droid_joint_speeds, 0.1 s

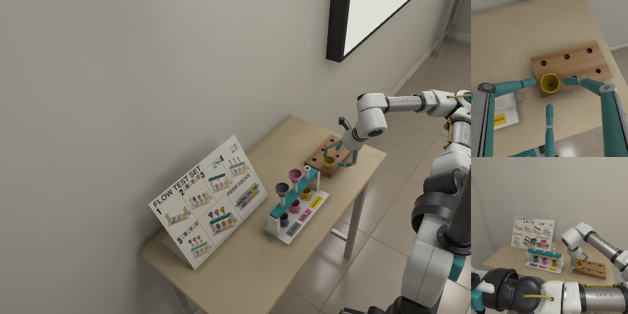R joints 135 87 -113 132 -104 90 6, 447 -369 112, 45 -18 -88, -73 -63 -25, 60, tips 0 -37 199, 32 18 200, -32 18 199. Torso joints 295. Base. Camera 107 629 1133, 47 -54 -69, -82 -57 -11

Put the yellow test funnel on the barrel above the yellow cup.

[0.00, 0.00, 0.00, 0.00, 0.00, 0.00, 0.00, 0.65, 0.000, 0.000, 0.000, 0.000, 0.000, 0.000, 0.000, 0.000, 0.000, 0.000, 0.000, 0.000, 0.00]
